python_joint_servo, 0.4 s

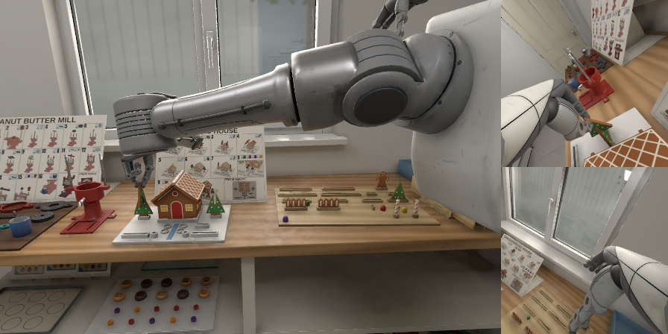R joints 97 58 -41 109 -103 93 -106, 539 -53 1395, 17 28 -94, 98 4 19, 104, tips 9 -10 133, 25 112 135, 7 113 135, -11 113 131. L joints 40 73 -49 83 41 -88 105, 620 690 983, 0 8 -100, -10 -99 -8, 0, tips 17 -40 134, 18 -57 135, 7 -48 68, -11 -47 60. Torso joints 789. Base. Camera -309 477 1281, 95 -15 -27, -16 -99 -2
right.servo_j([1.697, 1.004, -0.716, 1.908, -1.795, 1.624, -1.851])
right.gripper.move(0.104)
right.move_thumb(0.009, -0.010, 0.133)
right.move_index(0.025, 0.112, 0.135)
right.move_middle(0.007, 0.113, 0.135)
right.move_ring(-0.011, 0.113, 0.131)
left.servo_j([0.692, 1.278, -0.858, 1.442, 0.710, -1.534, 1.836])
left.gripper.move(0.000)
left.move_thumb(0.017, -0.040, 0.134)
left.move_index(0.018, -0.057, 0.135)
left.move_middle(0.007, -0.048, 0.068)
left.move_ring(-0.011, -0.047, 0.060)
torso.move(0.789)
base.move(0.000, 0.000, 0.000)

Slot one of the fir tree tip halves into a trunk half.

left.servo_j([0.676, 1.254, -0.865, 1.419, 0.689, -1.510, 1.848])
left.move_thumb(0.018, -0.053, 0.130)
left.move_index(0.020, -0.043, 0.130)
